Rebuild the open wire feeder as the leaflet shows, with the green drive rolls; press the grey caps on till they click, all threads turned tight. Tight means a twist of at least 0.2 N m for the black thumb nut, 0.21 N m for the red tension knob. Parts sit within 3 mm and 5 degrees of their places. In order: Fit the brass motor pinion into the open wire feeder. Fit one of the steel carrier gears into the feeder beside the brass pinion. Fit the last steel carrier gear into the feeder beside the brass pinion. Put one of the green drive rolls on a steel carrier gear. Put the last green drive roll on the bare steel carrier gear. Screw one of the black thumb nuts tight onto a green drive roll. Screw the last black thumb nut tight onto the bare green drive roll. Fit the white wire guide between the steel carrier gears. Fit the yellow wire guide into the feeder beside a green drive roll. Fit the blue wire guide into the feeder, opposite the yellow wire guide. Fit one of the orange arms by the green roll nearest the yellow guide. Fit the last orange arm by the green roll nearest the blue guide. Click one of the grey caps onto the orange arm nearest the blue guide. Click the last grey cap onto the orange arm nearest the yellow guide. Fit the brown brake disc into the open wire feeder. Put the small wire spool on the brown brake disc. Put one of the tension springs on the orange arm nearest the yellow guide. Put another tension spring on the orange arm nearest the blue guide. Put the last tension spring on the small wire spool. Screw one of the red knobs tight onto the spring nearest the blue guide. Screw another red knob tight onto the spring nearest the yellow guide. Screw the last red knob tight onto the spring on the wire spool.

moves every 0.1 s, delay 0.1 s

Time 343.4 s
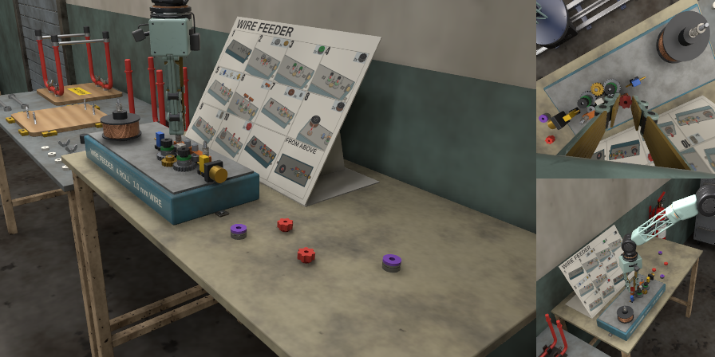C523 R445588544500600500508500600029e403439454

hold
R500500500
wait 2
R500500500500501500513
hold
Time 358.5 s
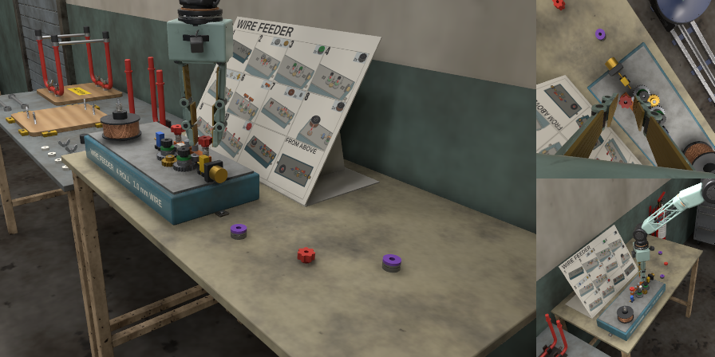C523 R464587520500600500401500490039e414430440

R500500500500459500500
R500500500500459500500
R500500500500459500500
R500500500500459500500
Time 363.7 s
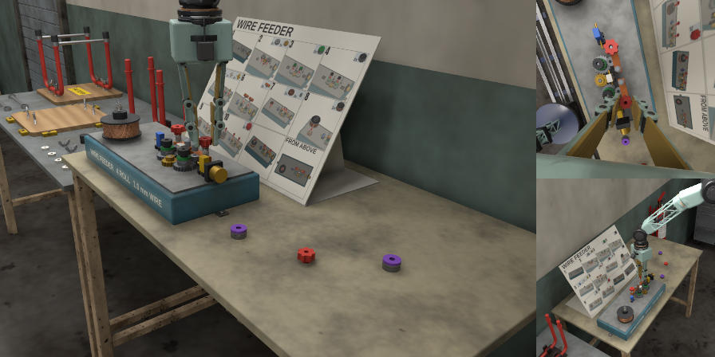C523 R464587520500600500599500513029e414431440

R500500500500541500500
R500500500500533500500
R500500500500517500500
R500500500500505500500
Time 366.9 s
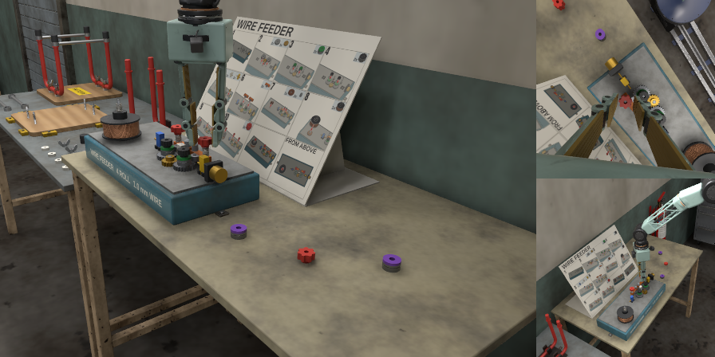C523 R464587520500600500400500497039e414430440

R500500500500459500500
R500500500500459500500
R500500500500459500500
R500500500500459500500
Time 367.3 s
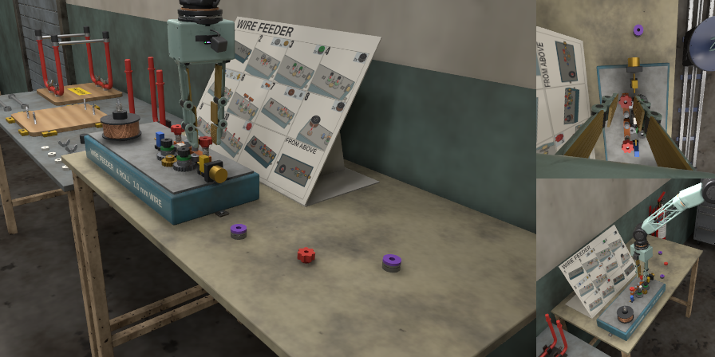C523 R464587520500600500420500440039e414430440

R500500500500459500500
R500500500500459500500
R500500500500459500500
R500500500500459500500
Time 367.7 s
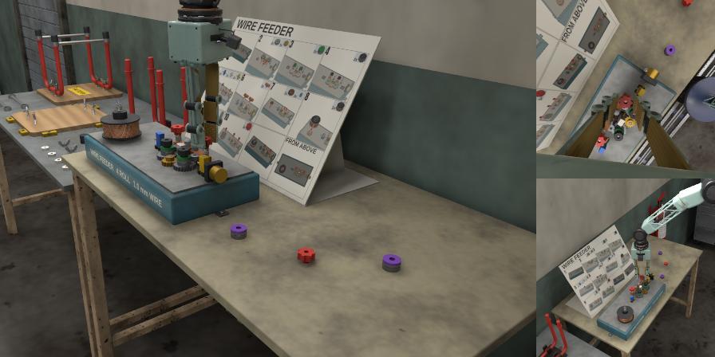C523 R464587519500600500469500405039e414430440

R500500500500459500500
R500500500500459500500
R500500500500459500500
R500500500500459500500
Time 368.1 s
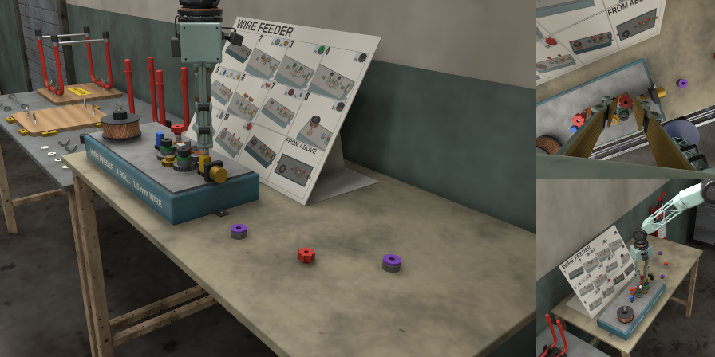C523 R464587519500600500529500404039e414430440

R500500500500459500500
R500500500500465500461
hold
R500500500500503500500
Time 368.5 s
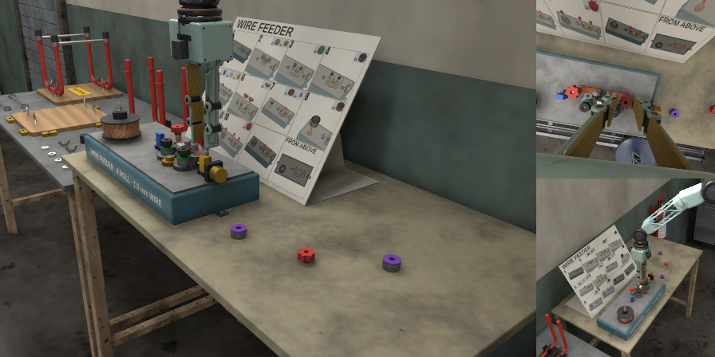C523 R464587519500600500569500427030e414430440

R500500501500523500500
R500500501500537500500
R500500501500542500500
R500500501500542500500
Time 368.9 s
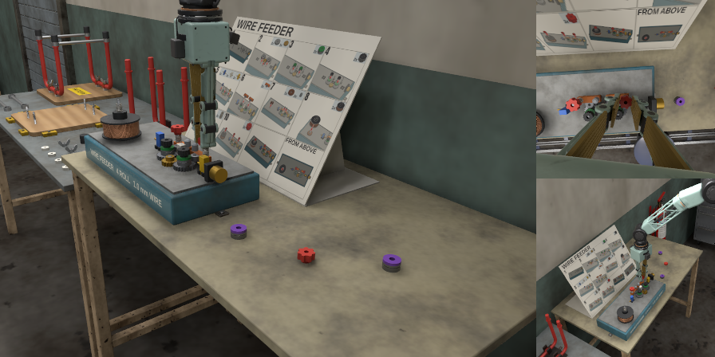C523 R464587519500600500530500405029e414431440

R500500501500541500500
R500500501500542500500
R500500501500542500500
R500500501500542500500
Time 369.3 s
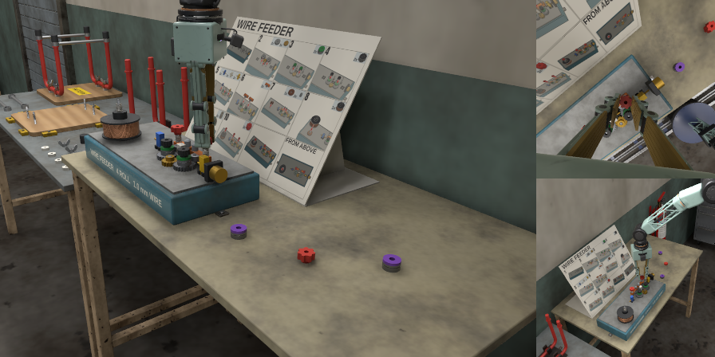C523 R464587519500600500470500405029e414431440

R500500501500541500500
R500500501500541500500
R500500501500542500500
R500500501500542500500
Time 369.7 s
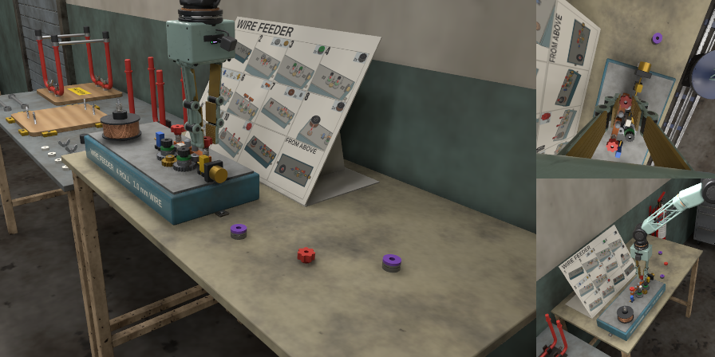C523 R464587519500600500421500439029e414431440

R500500501500541500500
R500500501500541500500
R500500501500542500500
R500500501500542500500
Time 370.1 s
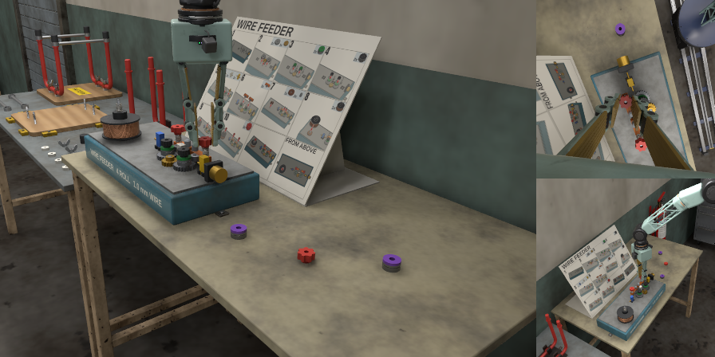C523 R464587519500600500400500496029e414431440

R500500501500541500500
R500500501500541500500
R500500501500542500500
R500500501500542500500
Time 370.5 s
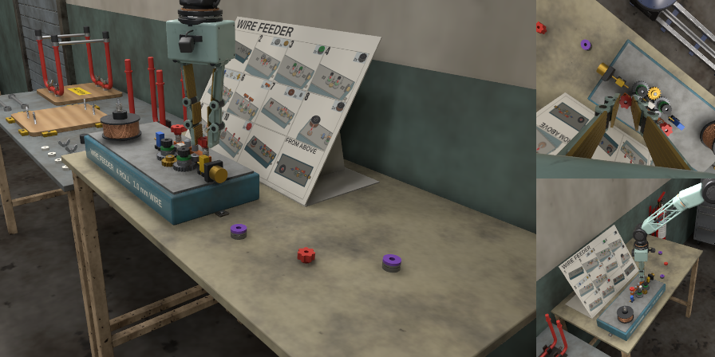C523 R464587519500600500416500554029e414431440

R500500501500542500500
R500500501500541500500
R500500501500541500500
R500500501500542500500
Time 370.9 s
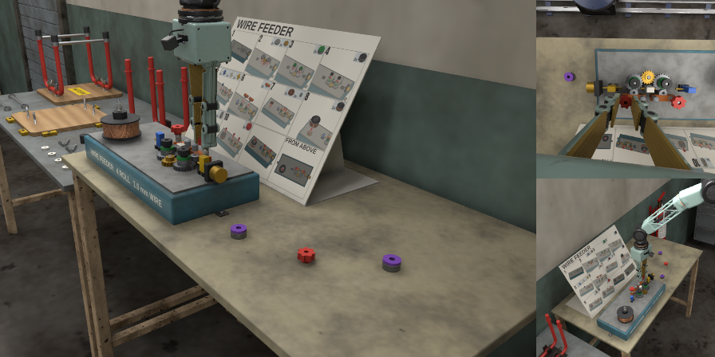C523 R464587519500600500461500592029e414431440

R500500501500542500500
R500500501500541500500
R500500501500541500500
R500500501500542500500
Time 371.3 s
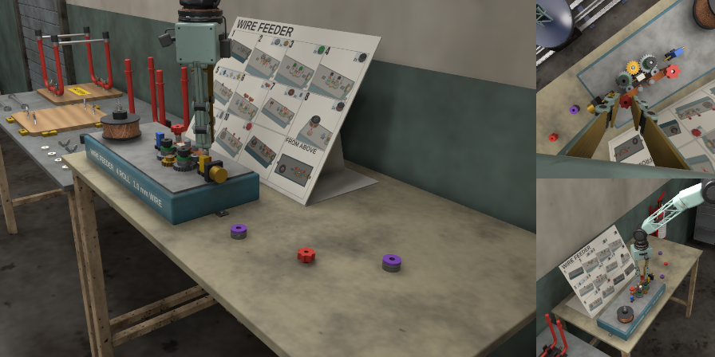C523 R464587519500600500521500598029e414431440

R500500501500542500500
R500500501500542500500
R500500501500542500500
R500500501500541500500
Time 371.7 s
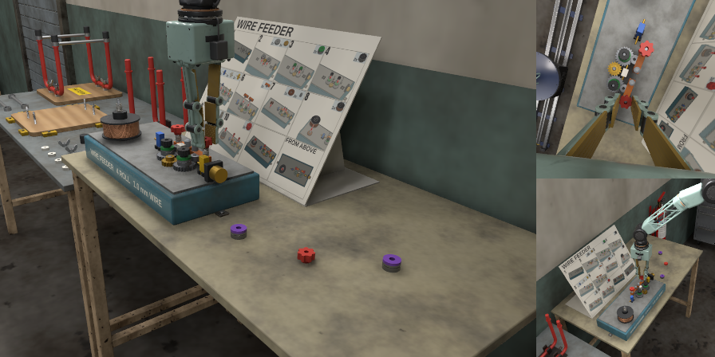C523 R464587519500600500574500567029e414430440

R500500501500541500500
R500500501500542500500
R500500501500542500500
R500500501500541500500
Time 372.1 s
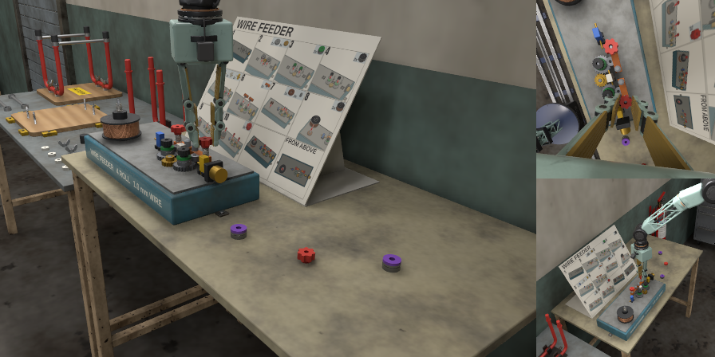C523 R464587519500600500599500513029e414431440

R500500501500541500500
R500500501500534500500
R500500501500518500500
hold
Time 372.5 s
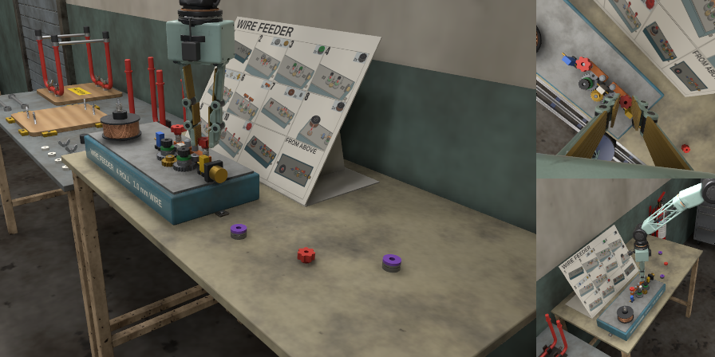C523 R464587519500600500595500468029e414431440

hold
R500500501500497500510
R500500501500492500500
R500500501500479500500
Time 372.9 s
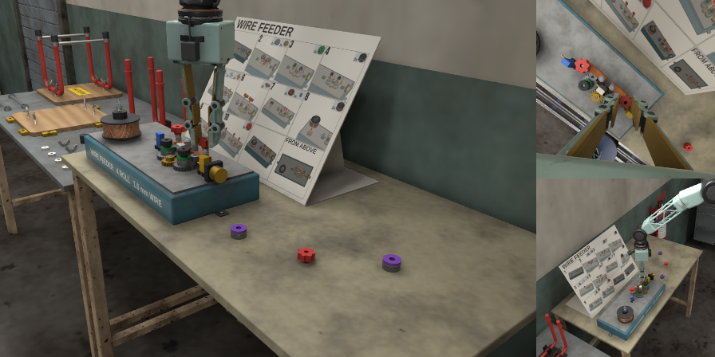C523 R464587519500600500596500472030e414431440

R500500501500466500500
R500500500500459500500
R500500500500458500500
R500500500500459500500
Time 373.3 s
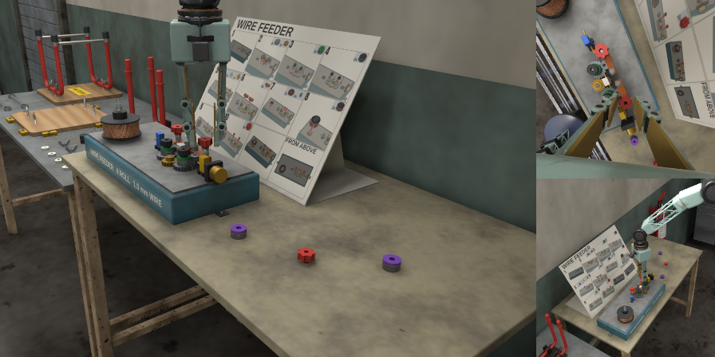C523 R464587520500600500596500526039e414431441

R500500500500459500500
R500500499500459500500
R500500499500459500500
R500500500500459500500
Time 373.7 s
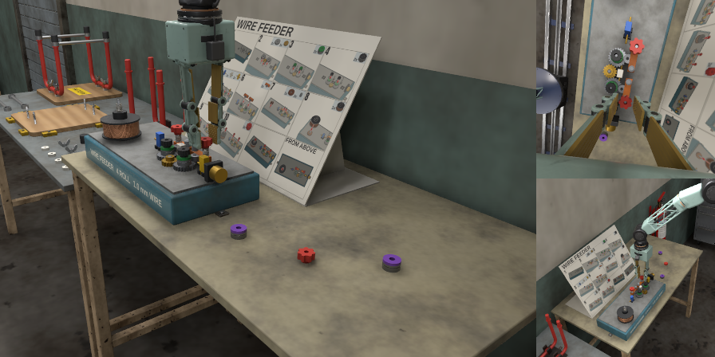C523 R464587519500600500564500577039e414430440

R500500500500459500500
R500500500500459500500
R500500500500459500500
R500500500500459500500
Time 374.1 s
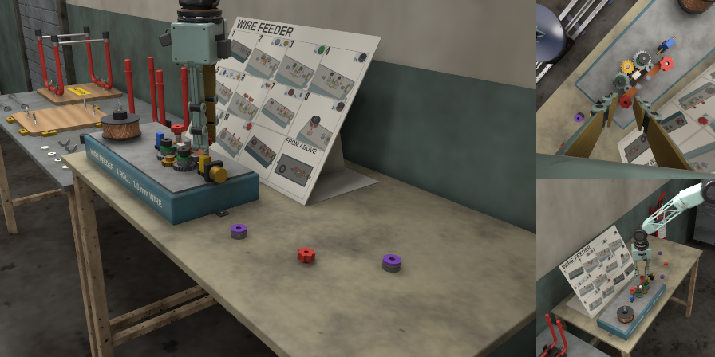C523 R464587520500600500508500600039e414430440

R500500500500459500500
R500500500499459500500
R500500500499459500500
R500500500500459500500
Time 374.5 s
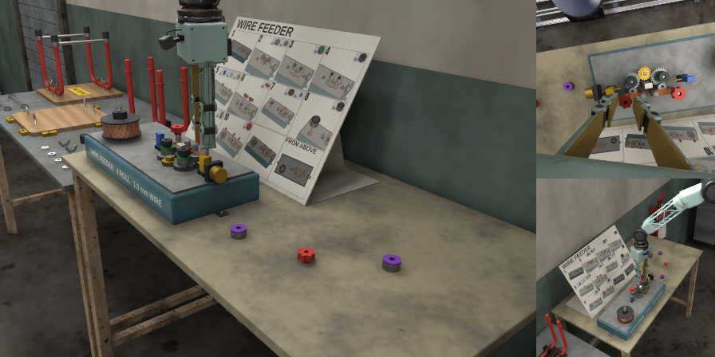C523 R464587520500600500450500586039e414431440

R500500500500459500500
R500500500500459500500
R500500500500458500500
R500500500500459500500
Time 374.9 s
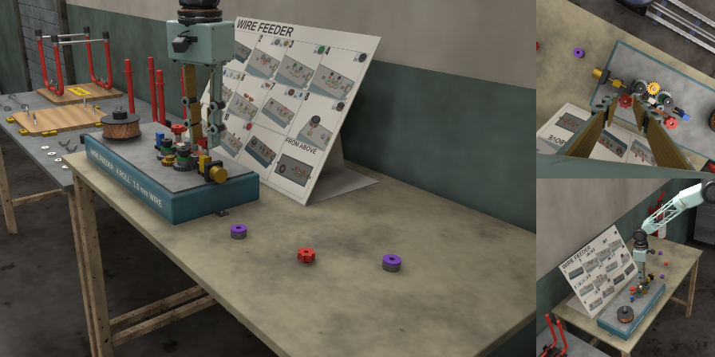C523 R464587520500600500409500542039e414431440

R500500500500459500500
R500500500500459500500
R500500500500459500500
R500500500500459500500
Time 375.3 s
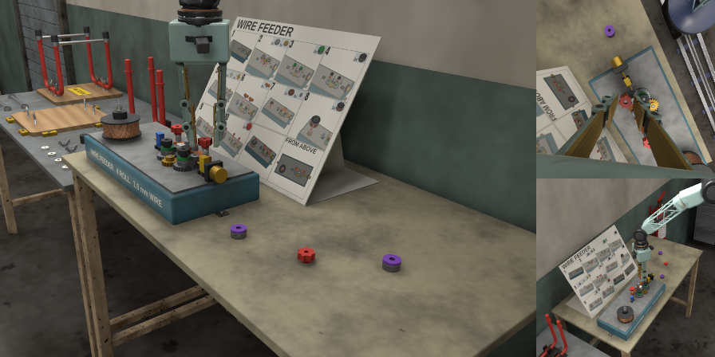C523 R464587520500600500402500482039e414430440

R500500500500459500500
R500500500500459500500
R500500500500459500500
R500500500500459500500
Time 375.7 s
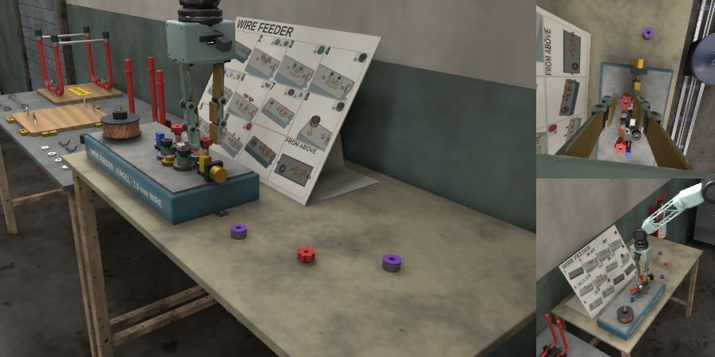C523 R464587520500600500430500429039e414431440

R500500500500459500500
R500500500500459500500
R500500500500459500500
R500499500500459500500
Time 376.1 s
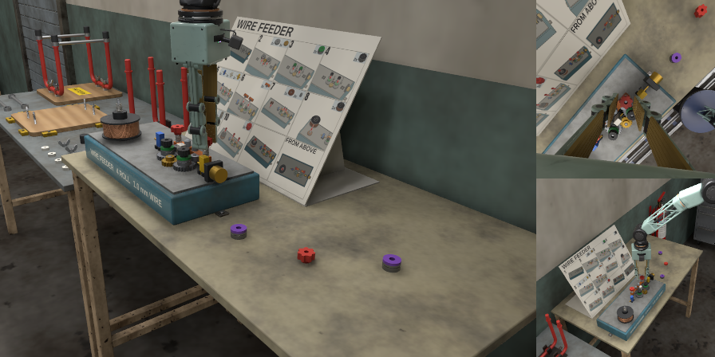C523 R464587520500600500483500401039e414431440

R500500500500459500500
R500501500500459500500
R500500500500459500500
R500500500500459500500
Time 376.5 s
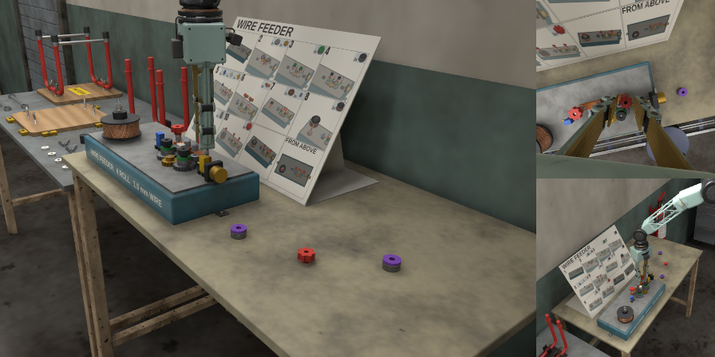C523 R464587520500600500550500413039e414431440

R500500500500465500461
hold
R500500500500503500500
R500500501500524500500
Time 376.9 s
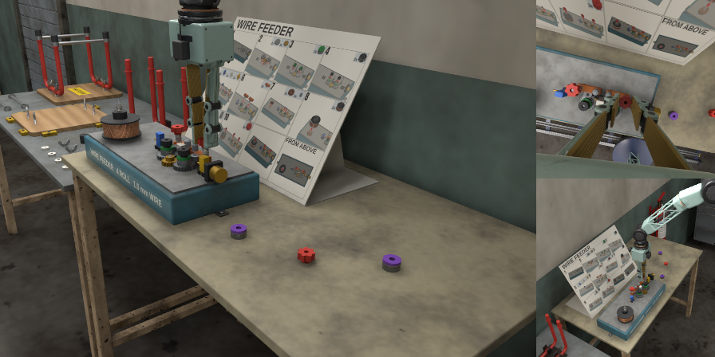C523 R464587519500600500566500425029e414431440

R500500501500537500500
R500500501500542500500
R500500500500542500500
R500500501500542500500
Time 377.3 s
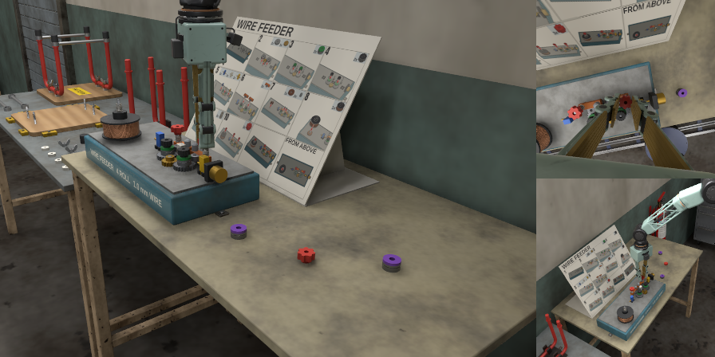C523 R464587519500600500516500401029e414431440

R500500501500542500500
R500500501500541500500
R500500501500541500500
R500500501500542500500
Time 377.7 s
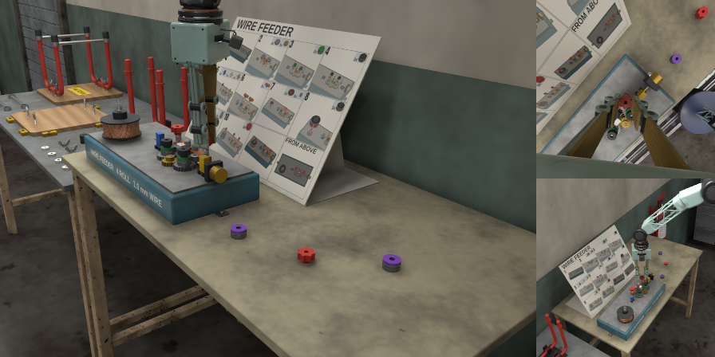C523 R464587519500600500456500410029e414431440

R500500501500542500500
R500500501500541500500
R500500501500541500500
R500500501500542500500
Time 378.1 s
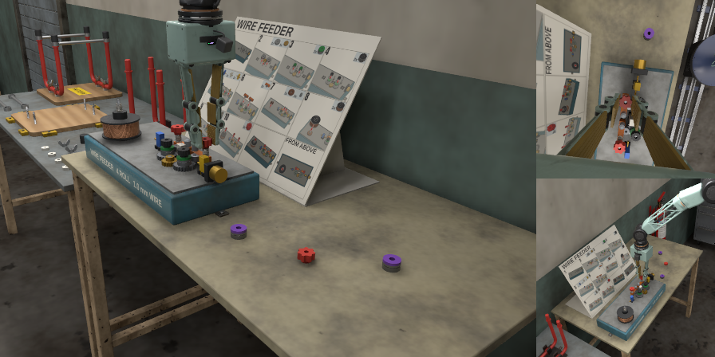C523 R464587519500600500413500452029e414431440

R500500501500542500500
R500500501500541500500
R500500501500541500500
R500500501500541500500
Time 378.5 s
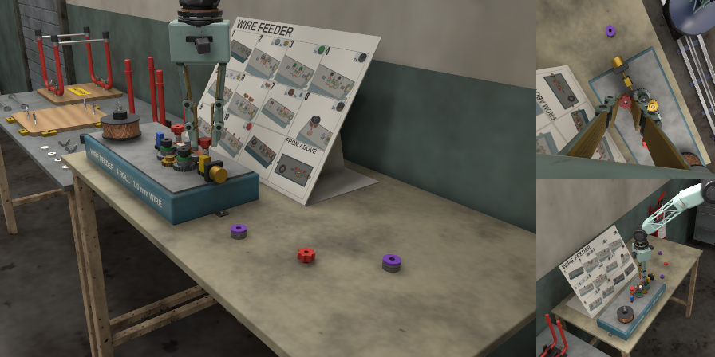C523 R464587519500600500401500511029e414431440

R500500501500542500500
R500500501500542500500
R500500501500541500500
R500500501500541500500
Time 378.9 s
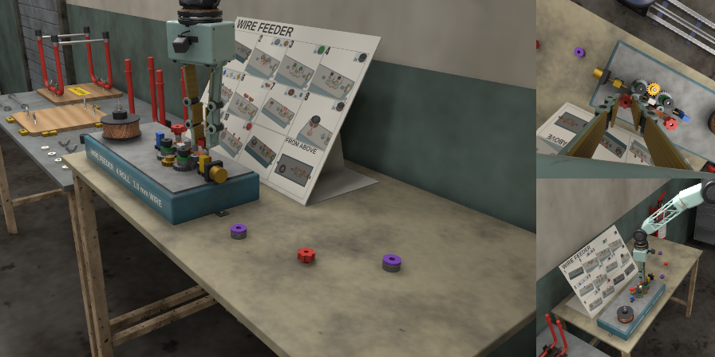C523 R464587519500600500425500566029e414431440

R500500501500542500500
R500500501500542500500
R500500501500541500500
R500500501500541500500
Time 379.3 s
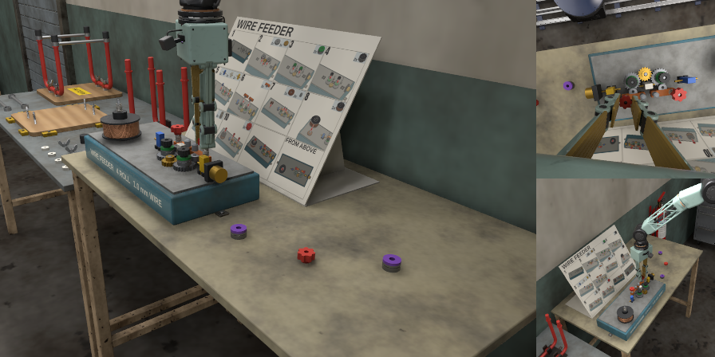C523 R464587519500600500483500599029e414431440

R500500501500542500500
R500500501500542500500
R500500501500541500500
R500500501500541500500
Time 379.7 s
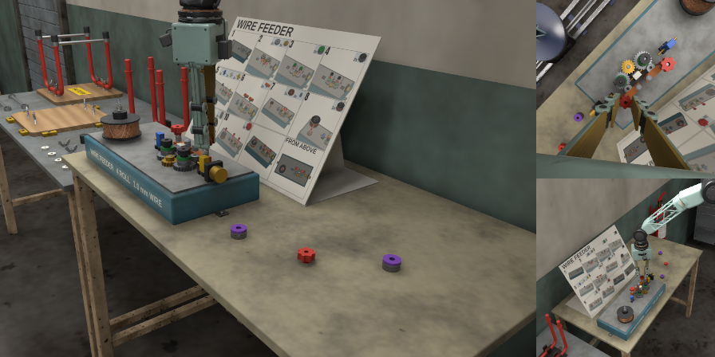C523 R464587519500600500536500593029e414431440

R500500501500542500500
R500500501500542500500
R500500501500541500500
R500500501500541500500
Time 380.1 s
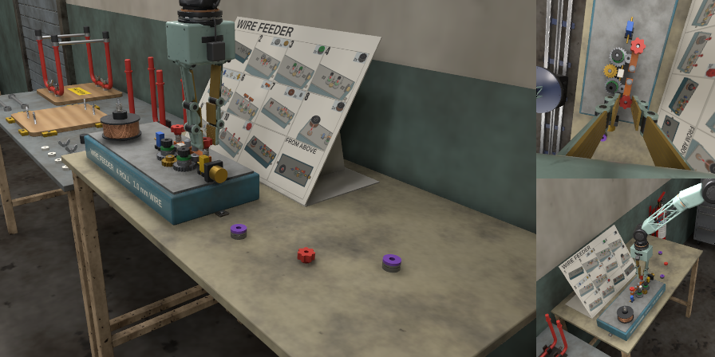C523 R464587519500600500583500556029e414431440

R500500501500542500500
R500500501500542500500
R500500501500541500500
R500500501500541500500
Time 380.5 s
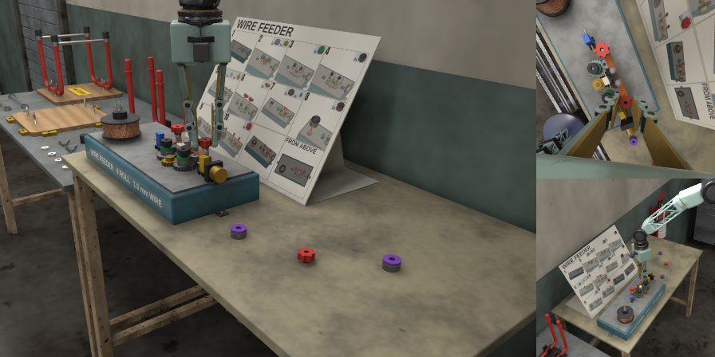C523 R464588519500600500600500490029e414431440

R500500501500534500500
R500500501500518500500
hold
hold
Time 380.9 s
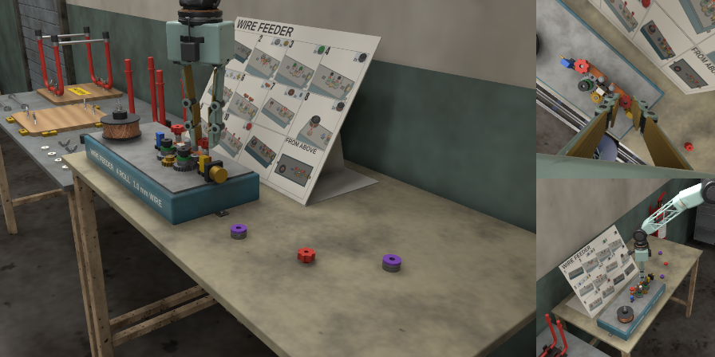C523 R464588519500600500594500467029e414431441

R500500501500497500510
R500500501500492500500
R500500500500479500500
R500500499500466500500
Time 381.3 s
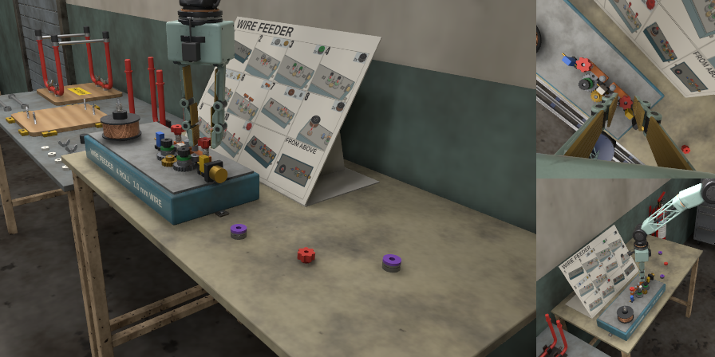C523 R464588520500600500598500481039e414431441

R500500500500459500500
R500500500500458500500
R500500500500459500500
R500500500500459500500
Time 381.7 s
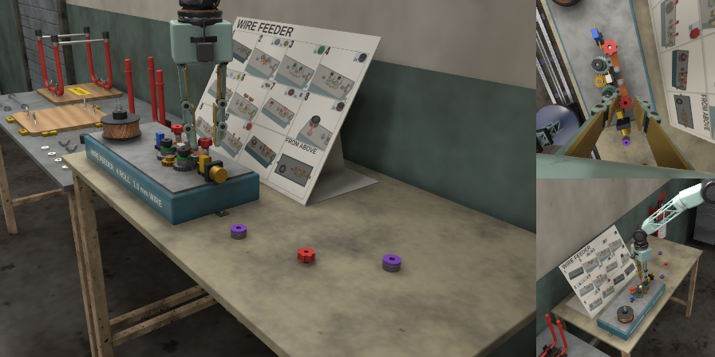C523 R464588520500600500591500541039e414431441

R500500500500459500500
R500500500500459500500
R500500500500459500500
R500500500500459500500
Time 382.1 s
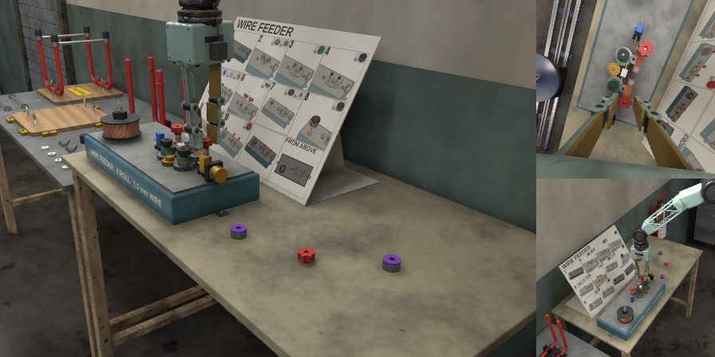C523 R464587520500600500552500586039e414431440

R500500500500459500500
R500500500500459500500
R500500500500459500500
R500500500499459500500
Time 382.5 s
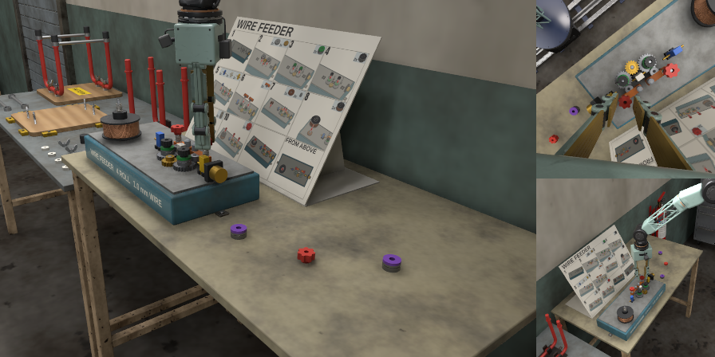C523 R464588520500600501493499600039e414431440

R500500500499459500500
R500500500500459500500
R500500500500459500500
R500500500500459500500
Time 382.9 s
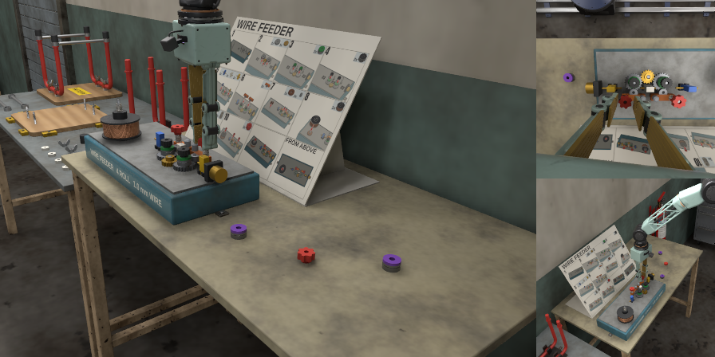C523 R464587520500600500437500578039e414431440

R500500500500459500500
R500500500500459500500
R500499500500459500500
R500500500500459500500
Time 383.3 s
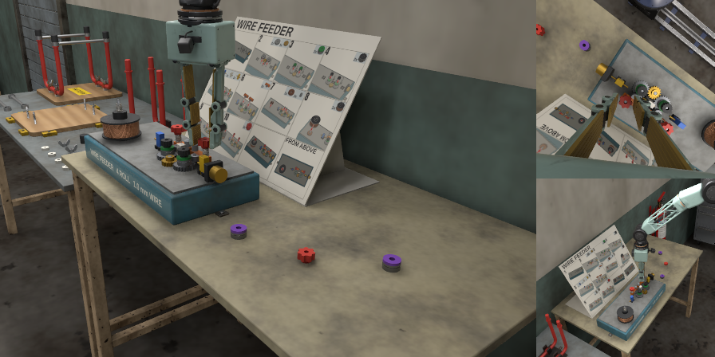C523 R464587520500600500404500527039e414431440

R500500500500459500500
R500500500500459500500
R500500500500459500500
R500500500500459500500
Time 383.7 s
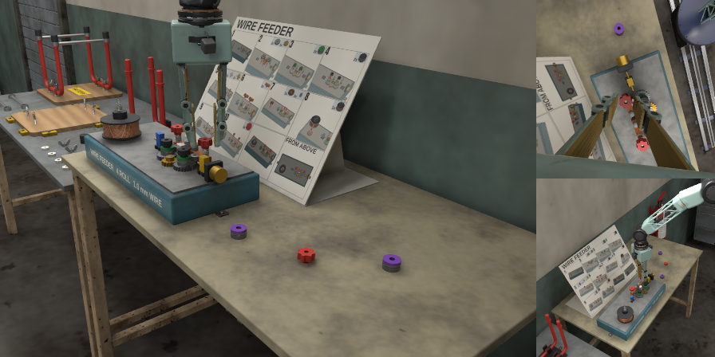C523 R464587520500600500405500468039e414431440

R500500500500459500500
R500501500500459500500
R500500500500459500500
R500500500500459500500
